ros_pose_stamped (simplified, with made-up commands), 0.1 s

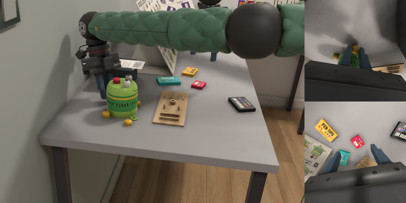R 626 -225 116, 0 1 -100, -63 77 1, 80. L 945 -69 30, -21 26 -94, -78 -63 0, 20. Camera 863 858 474, -6 -89 -45, -100 4 4
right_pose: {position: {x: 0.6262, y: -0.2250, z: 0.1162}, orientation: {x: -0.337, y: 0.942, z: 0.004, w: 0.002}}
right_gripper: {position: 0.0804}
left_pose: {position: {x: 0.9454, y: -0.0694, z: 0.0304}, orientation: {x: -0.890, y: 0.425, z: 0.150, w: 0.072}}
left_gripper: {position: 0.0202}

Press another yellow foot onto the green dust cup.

right_pose: {position: {x: 0.6265, y: -0.2253, z: 0.1156}, orientation: {x: -0.337, y: 0.942, z: 0.004, w: 0.002}}
left_pose: {position: {x: 0.9448, y: -0.0687, z: 0.0300}, orientation: {x: -0.890, y: 0.425, z: 0.150, w: 0.072}}
left_gripper: {position: 0.0000}
